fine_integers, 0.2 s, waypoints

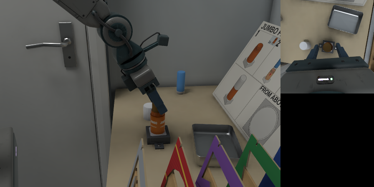R 545 -65 908, 46 -6 -89, -13 -99 0, 60. Camera 258 -633 1221, 35 84 -41, 92 -39 -2
54495,-6519,90813,30156,-2026,7385,6002

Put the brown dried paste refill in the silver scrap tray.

54689,-6575,90587,30151,-2031,7404,6002
